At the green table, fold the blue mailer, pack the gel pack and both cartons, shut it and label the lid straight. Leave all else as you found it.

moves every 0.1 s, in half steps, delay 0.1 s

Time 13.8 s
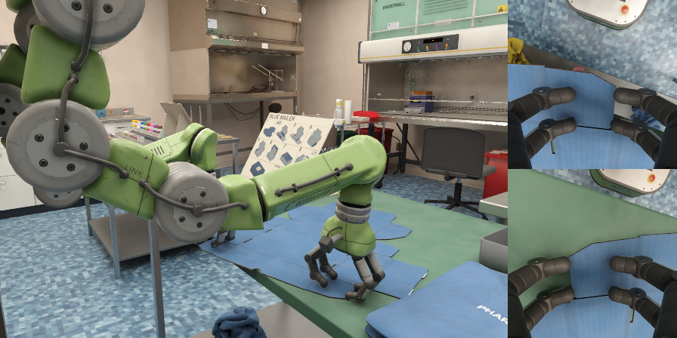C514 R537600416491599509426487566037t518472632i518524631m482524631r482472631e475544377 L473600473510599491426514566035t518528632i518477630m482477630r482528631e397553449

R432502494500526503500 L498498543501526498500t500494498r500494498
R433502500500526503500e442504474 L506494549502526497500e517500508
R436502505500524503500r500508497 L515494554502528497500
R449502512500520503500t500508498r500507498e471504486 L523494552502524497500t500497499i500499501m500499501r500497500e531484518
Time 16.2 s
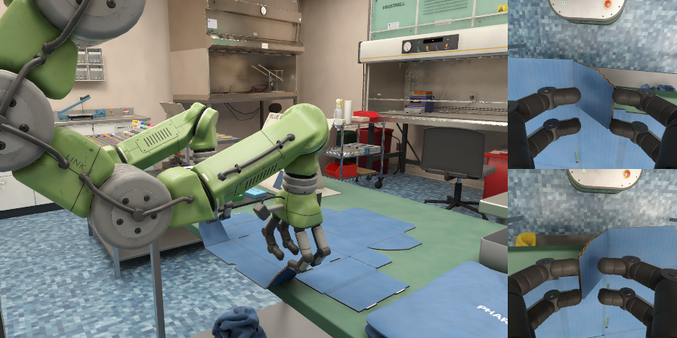C514 R515586418493599512444486582016t518481627i518513627m482513627r482482626e457542370 L473588480509599489445514582029t518526629i518481629m482480629r482526629e402547452

R467492540502506504500i500504501m500504501r500500502 L538482473496508499500t500496500m500502499
R470498540504506505500 L535490466494506498500t500499501i500499500m500499500r500499501
R470508540507504508500t500497503i500502500m500502500r500498502 L530502463492504497500t500498501i500501501m500501501r500498502
R471520538510502507500t500496503i500503501m500503501r500496503 L526510462490502493500t500503501i500493502m500493502r500504502
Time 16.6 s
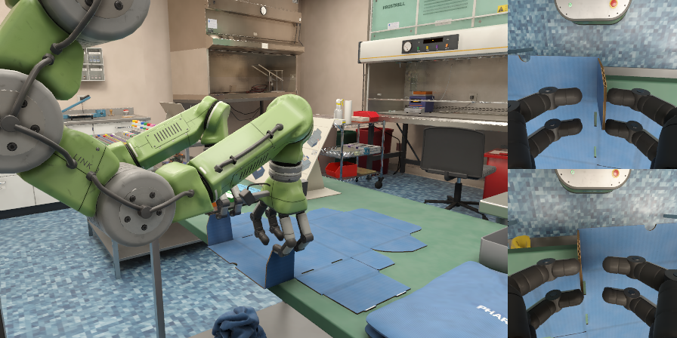C514 R509583427492599514448484584020t518482627i518518629m482518629r482483627e457542371 L481585474508599486449516585023t518521629i518482628m482482628r482521629e407546454

R472530534511500508500t500495504i500504501m500504501 L522520464489502492500i500494502m500494502r500504502
R476538529513500510500t500496504i500502502m500502502r500496504 L521528466489500492500r500505502
R482532527514500508500t500497501i500504501m500504501r500495502 L516532472489500492500
R486532519511500506500t500498501r500495502 L508534479489500494500
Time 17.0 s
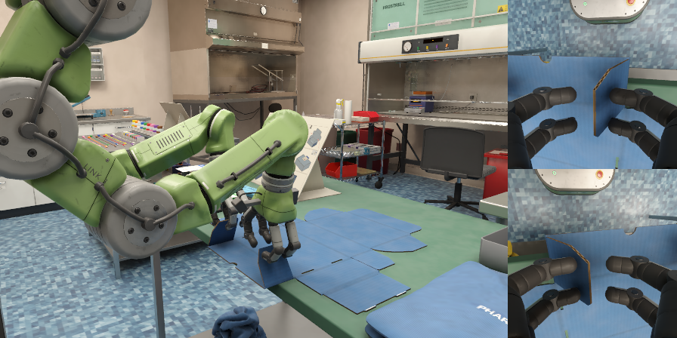C514 R504589434486597521449475582028t518478630i518521630m482521630r482479630e457546371 L486590466513597479451525583031t518524630i518476630m482476630r482526631e408549453

R491520508t500498501 L503518490
R496506502504500501500 Lr500500501
Rt500499500r500499500 L498500499r500499500
Rr500501500
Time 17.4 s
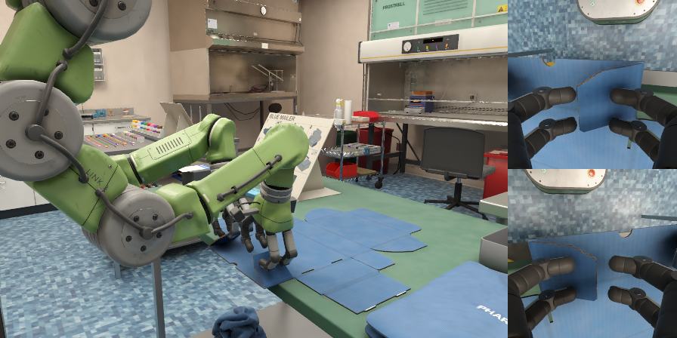C514 R503593437484596525450470581033t518475631i518524630m482524630r482474631e456549371 L487593464515596475451529582032t518524630i518476630m482476630r482526631e407552453

Rr500501499
hold
R501502498t500501500 L497500498500498500500r500498499
R504508498500498500500 L494504495498494499500
R501518498 L495516494
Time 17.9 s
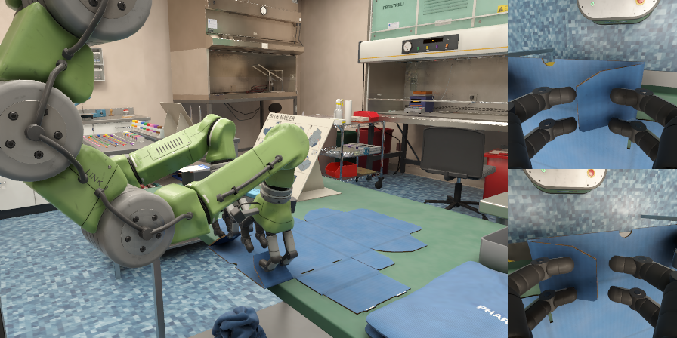C514 R503593437484595525450470581033t518475631i518524630m482524630r482475630e456549370 L487593464515596475451529582032t518524630i518476630m482476630r482526631e407552453

R497522500502500501500 L498522496498498499500
R501494496500500500500 L496494502500500500500r500500501
R508456486495500496500t500499500 L490460513505500504500t500501501
R515442474492500494500 L481442526508500506500
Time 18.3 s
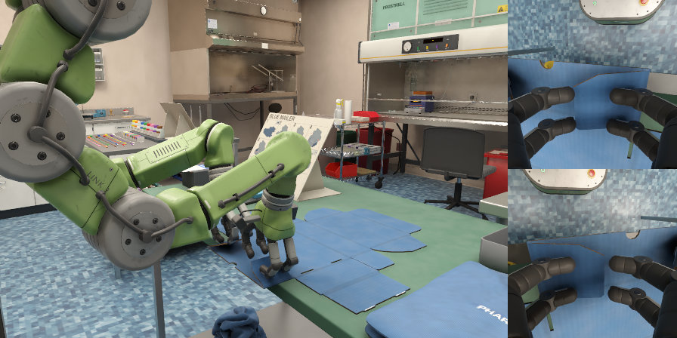C514 R503595436484595525449470581032t518476631i518524630m482524630r482475630e457549371 L486595464516595475449530581033t518524630i518475631m482475631r482524630e406553453

R522446464490500493500 L475446536510500507500
R537456450489500492500 L469454554510500507500
R553464439489500494500 L468464573510500507500
R569482441491500496500 L477482588508500506500r500501500
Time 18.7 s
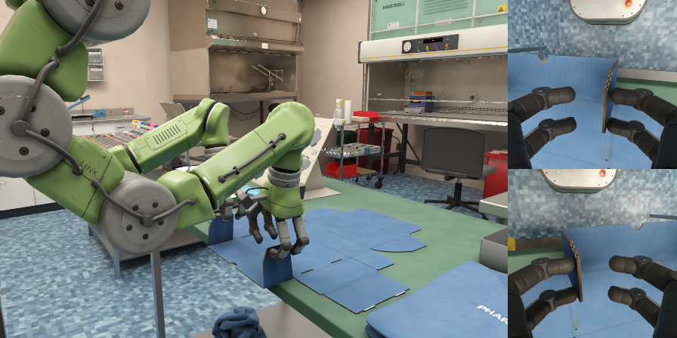C514 R508585430488597520448477582033t518475630i518524630m482524630r482475630e458544371 L482585470513597480448523582033t518525631i518475631m482475631r482524631e407547454

R583502449492500497500 L488502596506500505500
R593520459495500496500 L500520600505500504500
R595530466497500498500 L509530602506500502500
R594534471497500498500 L513534600
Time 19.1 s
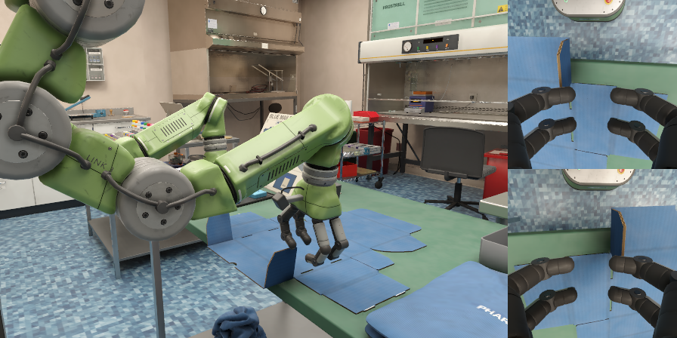C514 R523583418490598515447483583033t518475630i518524630m482524630r482475630e466541374 L478583489509598485447518583033t518525631i518475631m482475631r482525631e412544459

R594534471 L511534598504500501500
R594534471496500495500 L511534598504500501500
R589532471 L511532593504500501500
R559520481 L506520562
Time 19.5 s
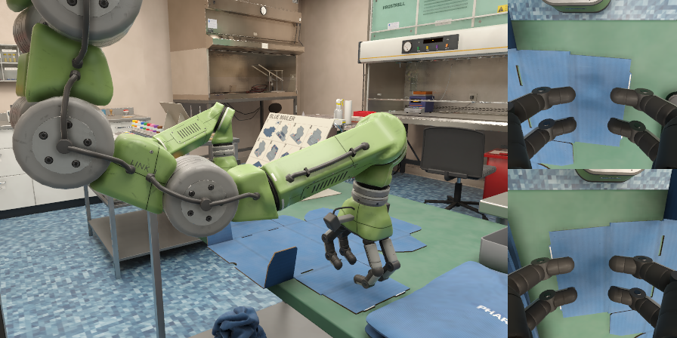C514 R546591411491599512447485583033t518475630i518524630m482524630r482475630e480541377 L482591513508599487447515584033t518525631i518475631m482475631r482525631e421544470

R523506492 L502506524
hold
hold
hold
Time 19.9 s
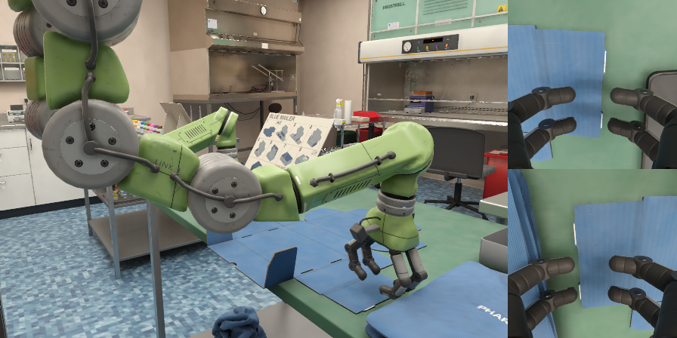C514 R554594409492599512447486584033t518475630i518524630m482524630r482476630e486540377 L483594521507599488447514584033t518525631i518475630m482475631r482525631e424543475

hold
R500502503
L501500498
hold
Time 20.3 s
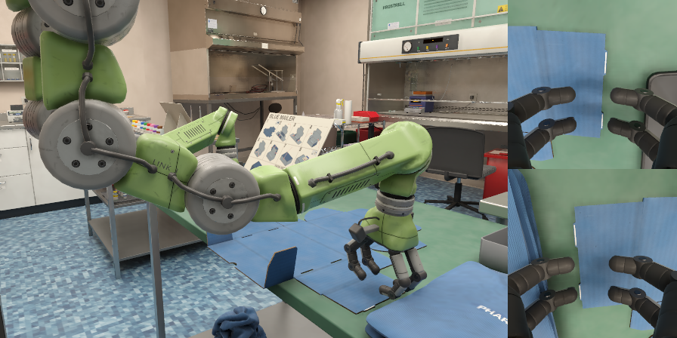C514 R554594409493599512447486584033t518475630i518524630m482524630r482476630e485541377 L483594521507599488447514584033t518525631i518475631m482475631r482525631e424543475

hold
hold
R498500499
R500508500 L500508497
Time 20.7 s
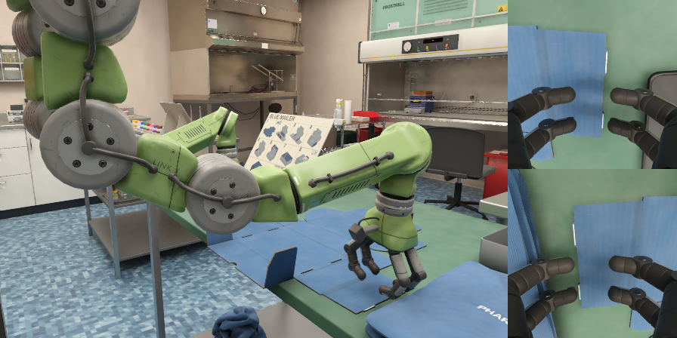C514 R554594409493599512447486584033t518475630i518524630m482524630r482476630e485541377 L483594521508599488447514584033t518525631i518475630m482475631r482525631e424543474

R501524498 L500524493500498500500
R502536497 L499534492
R504534495r500499501 L499530494
R501520498 L501518496
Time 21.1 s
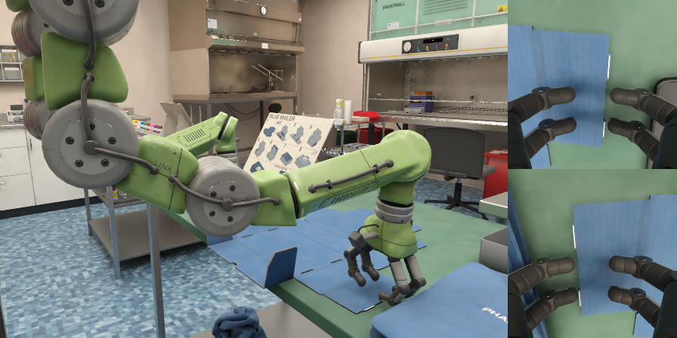C514 R554598409493599511447486584033t518475630i518524630m482524630r482476630e486542377 L483598520507599488447514583033t518525631i518475630m482475631r482525631e423545474

R495510504 L503506492
R491502508 L504502488
R490502510 L505502486
R491502508 L503502490
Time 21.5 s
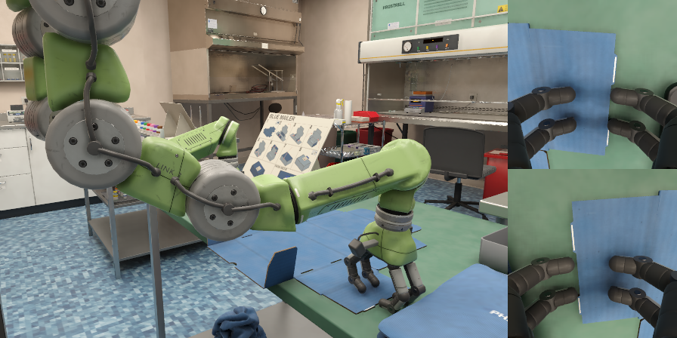C514 R554601409493599512447487584033t518475630i518524630m482524630r482476630e485543378 L484600519508599488447514583033t518525630i518475630m482475631r482525630e423546473

R492502507 L503502492t500499500r500499500
R494498505505498504500t500502501 L502498494495500496500
R495486504513498510500 L502486494488500493500
R494474505519500514500t500504500r500502500 L502474494480500487500t500497500r500497500
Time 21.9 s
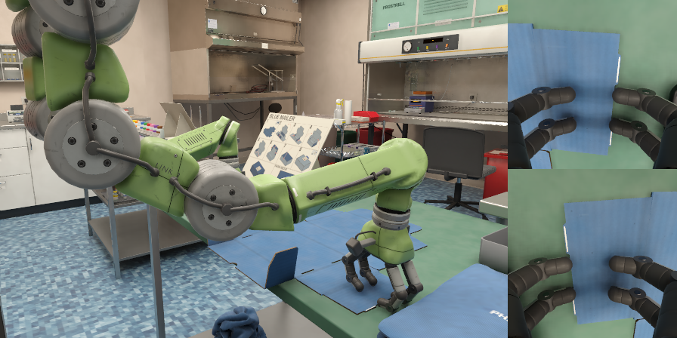C514 R554600410493599512447486583035t518473631i518524630m482524630r482473631e485543378 L484600518508599488447515583035t518527631i518475630m482475631r482526631e423546473

R494464505525500516500r500504499 L502464494475500484500t500495499
R491458508528500519500t500506498 L503460490472500481500t500494498r500495499
R488458513530500520500t500508497r500506498 L505458484470500480500r500494498
R484458518532500521500e520480490 L508460479468500479500t500492497e499496512
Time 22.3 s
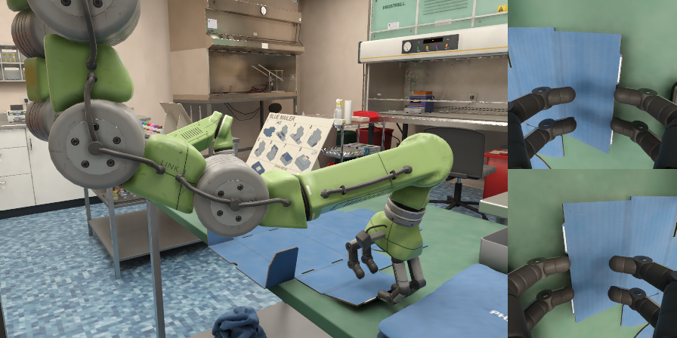C514 R553595411484595525449470580037t518471633i518524630m482524630r482472632e489540375 L485595518516595475448530580037t518529632i518475631m482475631r482528632e423544477

R481462526530500520500t500509497r500506498e516482492 L513462472469500482500r500493498
R477470530525500516500r500505499 L517468468474500485500t500493498
R474476535516500512500r500503501 L520476463484500491500t500495500
R478486526503500502500 L514488471496500499500r500499502
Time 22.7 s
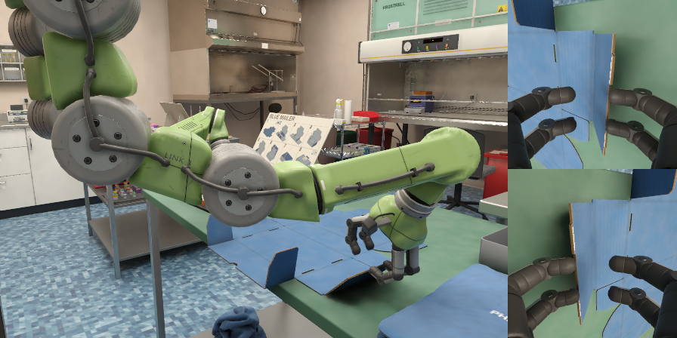C514 R551585415472584545454447571030t518478628i518524630m482524630r482479628e493537373 L488584513529584455455554571030t518522628i518475630m482475631r482521628e423542481

R492500507486500492500t500500502r500497503 L500502493513500510500t500500502r500502503
R504512488476500485500r500496503 L489512512524500515500t500502502
R510516480472500481500t501498503r500494504 L484516518528500519500t500503502r500505503
R513518482472500481500t501497502 L487516520528500519500t500503502r500505503
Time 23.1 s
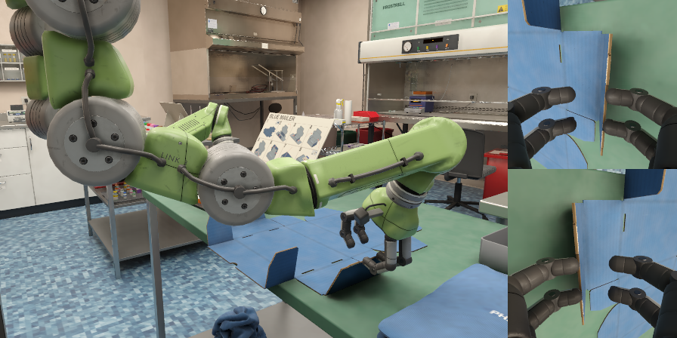C514 R549583417474587541453451573028t518480629i518524630m482524630r482481628e490537375 L489583511527587459453549573028t518520629i518475630m482475631r482520629e423542478

R520516490472500481500t500497501r500497502 L498514523528500519500t500503501
R532512511475500484500t499497500r500499500e502502511 L522512524525500516500r500501500e530484503
R543510547480500487500r500500499e534486541 L559512521520500513500
R549510574484500491500t500499500 L588512516516500509500t500501500r500500499
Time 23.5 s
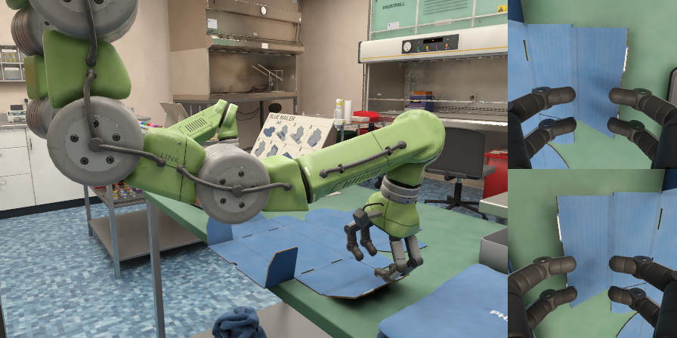C514 R555588414487597520448476582031t519477631i518524630m482524630r482475632e490537378 L488587517513597480448524582032t518524631i518475630m482475631r482525632e426541477

R545514586490500493500 L597516507510500507500
R536520589495500494500 L597520497508500503500
R523526590 L591524485
R512520574 L572520481
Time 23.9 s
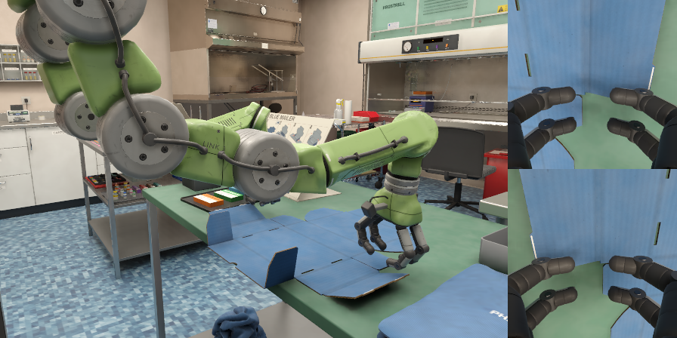C514 R565592431492599511447486583032t519476631i518524630m482524630r482476631e500532390 L508592519507599488447514583033t518524631i518475630m482475631r482524631e441536481

R501508538 L534508488
L506500495
L497498498
hold
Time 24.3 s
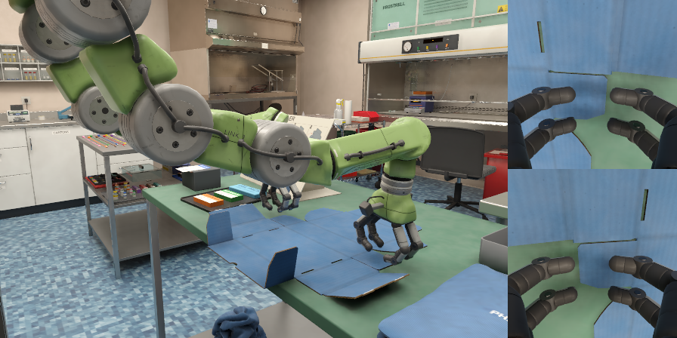C514 R567595441492599511447486583032t519476631i518524630m482524630r482476631e504530396 L518594517507599489447513583033t518524631i518475630m482475631r482524631e448534482

hold
hold
R501498498 L497498500
hold
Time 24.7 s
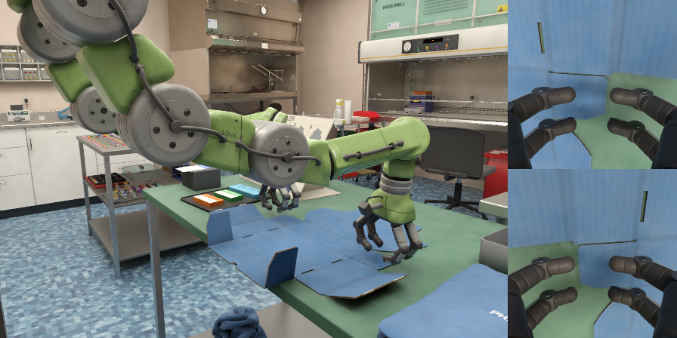C514 R567595441493599512447486583032t519476631i518524630m482524630r482476631e503530396 L518594517508599489447514583033t518524631i518475630m482475631r482524631e448534482

L496498499
hold
hold
R498516499 L500516497
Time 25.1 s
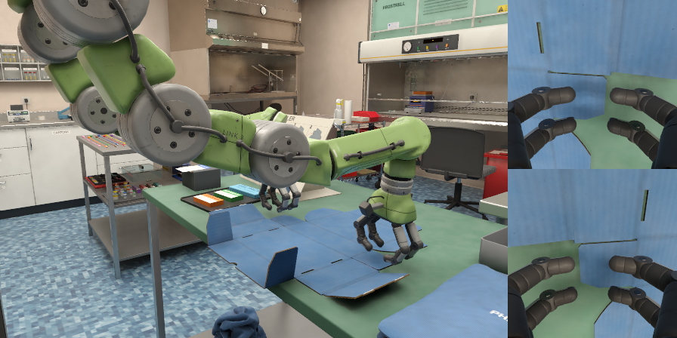C514 R567594441493599512447486583032t519476631i518524630m482524630r482476631e504530395 L518594517508599489447514583033t518524631i518475630m482475631r482524631e448534482

R497530500 L504530495
R496532499 L504530495
R497520500 L500520497
R496510502 L499510494
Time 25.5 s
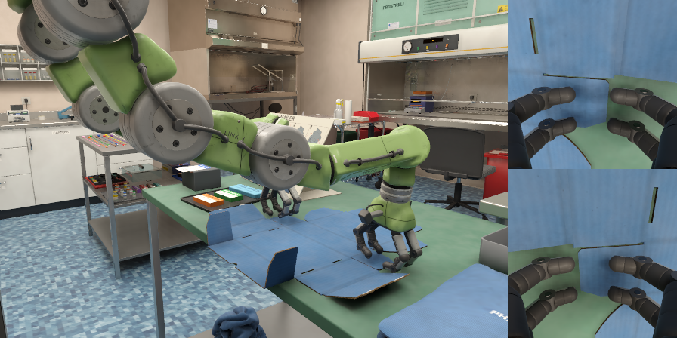C514 R567599441492599512447486583032t519476631i518524630m482524630r482476631e504531396 L518599517507599488447514583033t518524631i518475630m482475631r482524631e448535482

R492502507 L502502491
R488502509 L504502488
R491502508 L504502488
R492502507
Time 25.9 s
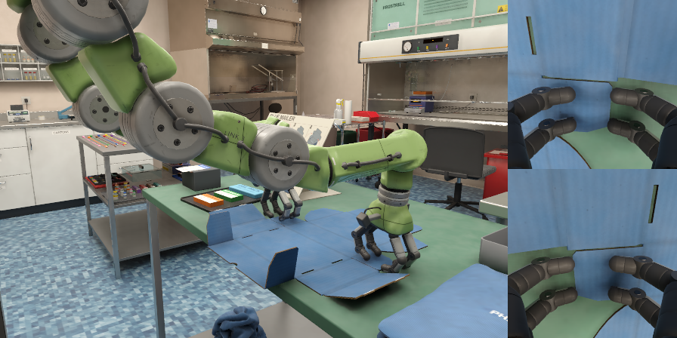C514 R566600442493599512447487583033t519475631i518524630m482524630r482475631e503532396 L519600516508599489447513583033t518525630i518475630m482475631r482525631e449535481

R494500505 L502500491
R494492505 L502492491t500497500
R492480507t500504499r500503499 L503480490r500497500
R490470507r500504499 L504470491t500495499r500496499
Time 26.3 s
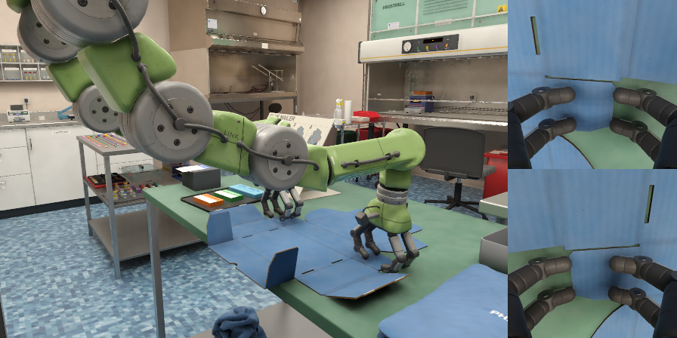C514 R566600443493599511446487583036t519473631i518524630m482524630r482473631e503532397 L519600515507599489447513583036t518527631i518475630m482475631r482527631e449535481

R488464509t500506498r500505498 L504466488t500494498r500495498
R485464514t500507498r500506498 L505464484t500493497r500494498
R482464517t500508497 L507464480t500492497r500493498
R479466524r500507498 L512464474t500491497r500493498
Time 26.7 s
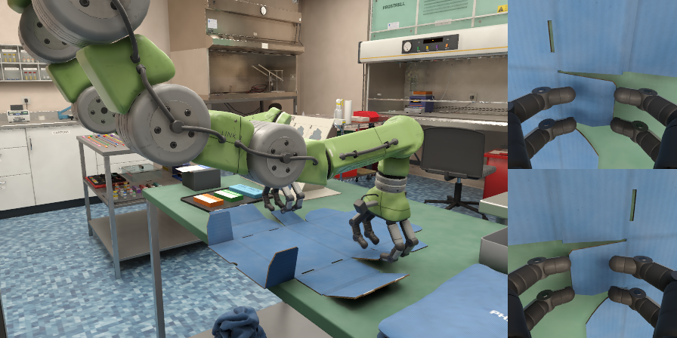C514 R565593444494599511446487583036t519472632i518524630m482524630r482473631e502530397 L520593514508599489447513584037t518528632i518475630m482475631r482528632e449534480

R476470529500502503500t500508497 L516466469r500493498
R471474536 L519472464497502500500t500492498
R470482537t499506499r500504500 L522480461
R467492540502500504500t499504501 L524490458496500499500t500497500r500499501
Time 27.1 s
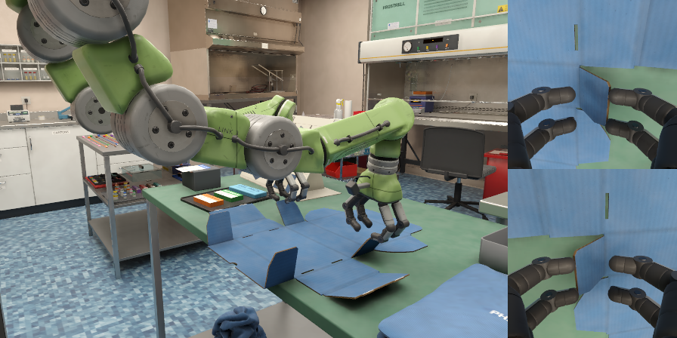C514 R562585449494599512447487584031t519477628i518524630m482524630r482478628e501528399 L523585509508599489447513584030t518522629i518475630m482475631r482521629e451531479

R469502542506500505500t500501502r500499502 L524500458492500497500t500499501r500501502
R470514540508500506500t500498503r500497503 L523514460491500496500t500502502r500503503
R474526535510500507500t500496504r500495504 L522528461489500494500t500503503r500505504
R474538531511500508500t500494505r500493505 L519540464488500493500t500506504r500508505
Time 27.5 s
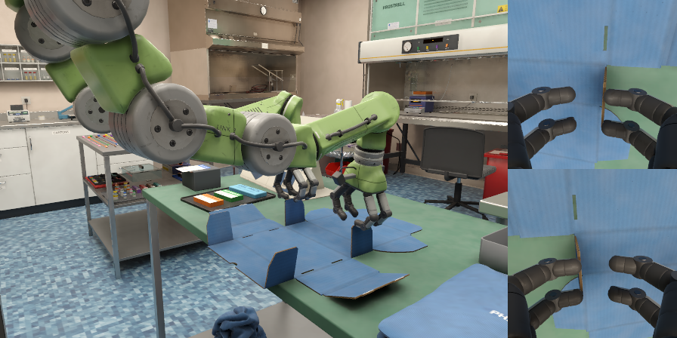C514 R556583458492599515447483583026t518483627i518524630m482524630r482482627e500528403 L528583501510599486448517583026t518517627i518475630m482475631r482517627e454530477

R477548528512500511500t500492505r500492505 L516550469486500495500t500508506r500511507
R485536526512500507500t500495502r500497501 L516536475489500492500t500504502r500504501
R485534516511500506500r500499499 L507532480490500493500t500503501
R487532508509500504500 L501530486492500494500r500499499
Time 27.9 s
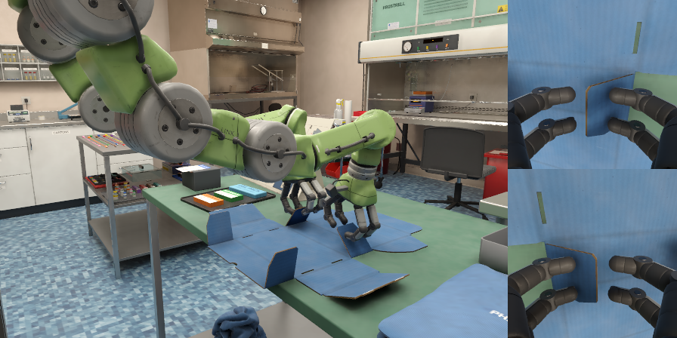C514 R552591465486597522448474582033t518475632i518524630m482524630r482475632e499531403 L533591495513597478448526582032t518524631i518475630m482475631r482525632e454533476

R492520501 L498520493t500501500
R500488493500500497500 L493488502503500500500t500500499
R509452482495500496500 L489454514506500502500
R518438469490500493500t501500499 L481438528509500504500t500499500
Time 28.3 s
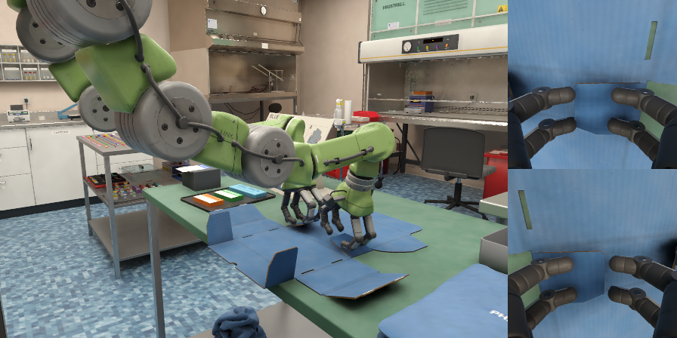C514 R551595466484596525449471581034t518474632i518524630m482524630r482475631e499532403 L533595493515596475449529581034t518525631i518475630m482475631r482524631e453535476

R521442456486500492500t500504499i500497500m500497500r500503500 L468442536513500510500t500497500i500503500m500503500r500497500
R507448438480500487500t500504498i500497499m500497499r500503499 L448444533519500514500t500495500i500505500m500505500r500495500
R487452423478500483500t500506497i500493497m500493497r500507497 L428446519524500518500t500495500i500505500m500505500r500495500
R453470420486502485500t500505498i500493497m500493497r500507497 L414458491517500520500i500505500m500505500r500495500
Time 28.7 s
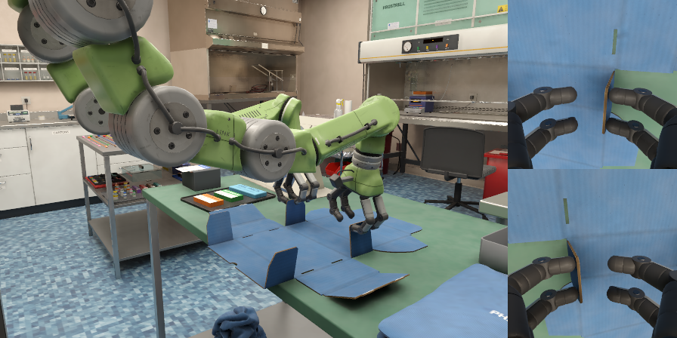C514 R554583456491598516447482583029t518477631i518522630m482522630r482477630e498530401 L526583501510598485448518583028t518522631i518478630m482478631r482522631e451532476

R423486423497502488500t500499500i500500501m500500501r500501500 L406474462508502523500t500498500i500505500m500505500r500495500
R407500428504502491500t500502500i500496500m500496500r500504500 L403486445500502523500t500498500i500505500m500505500r500495500
R405506434509502494500t500498501i500504502m500504502r500497502 L407492441496500522500t500497500i500505500m500505500r500495500
R403508435511500496500t500499501r500497502 L408494439495500524500t500496500i500505500m500505500r500495500
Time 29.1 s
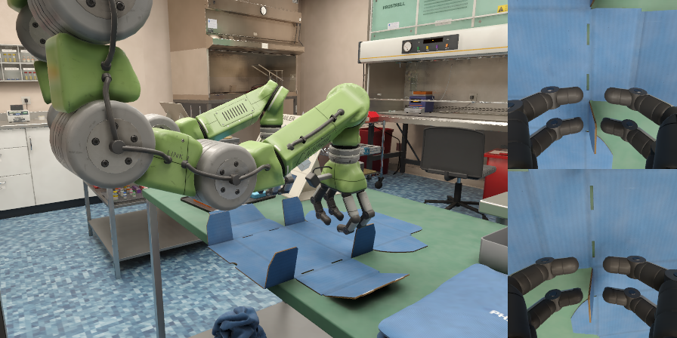C514 R541579441501599513447490584022t518480629i518518629m482518629r482482629e481538388 L507576495496600492447504585019t518519631i518484630m482484631r482516631e441532469

R405508437510500493500 L415496444493502522500t500496500i500505500m500505500r500495500
R405510437510502493500e391518419 L445496464t500496500i500505500m500505500r500495500
R410508440511502496500 L478498486497500508500t500496500i500505500m500505500r500495500
R443504463507500498500 Lt500496500i500505500m500505500r500495500
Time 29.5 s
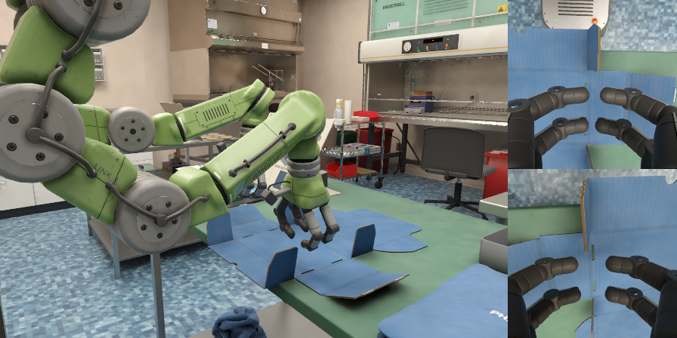C514 R521581427507598521447486584026t518479630i518521630m482521630r482479631e458546371 L491575485484598489447501585008t518514631i518490631m482490631r482510631e430528463

R480504487 Lt500495500i500505500m500505500r500495500
R498502499 Lt500495500
Lt500495499
R498502499t500504500i500498500m500498500r500503500e503514502 Lt500499499m500502498r500497498
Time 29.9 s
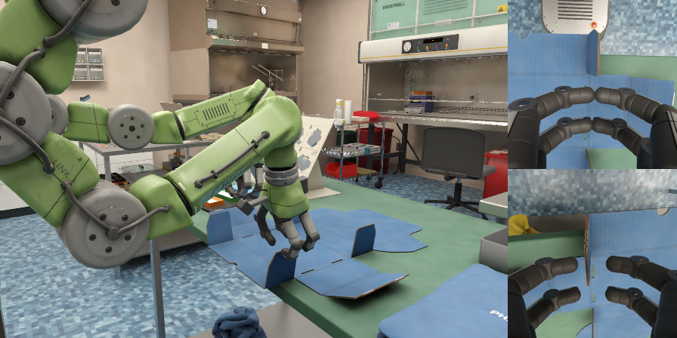C514 R514581423508597524447484583026t518479630i518521630m482521630r482479631e450546365 L490575484482598489447500585000t518509631i518495631m482493632r482507632e431527463

R498512499t500503500r500502499e503518502 Lt500498498i500505498m500506497r500494497
R501526498t500505498i500494498m500494498r500507497e500514500
R501528498498498499500t500504500i500496500m500496500r500504500
R500524500i500496501m500496501r500504501 L498500499
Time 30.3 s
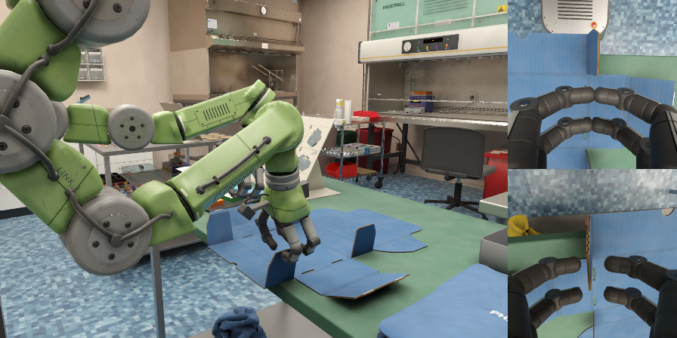C514 R514583423508597524447484583022t518482630i518520630m482520630r482481630e450549365 L490575484482598489447500585000t518508631i518495631m482494631r482506631e431527463

R499514502t500502501i500497501m500497501r500503501 Lm500504497r500495497
Rt500502501i500496501m500496501r500503501 Li500503498
Rt500500499i500498499m500498499r500502499 Lr500496497
Rt500504497i500492496m500492496r500508496 Lt500498499
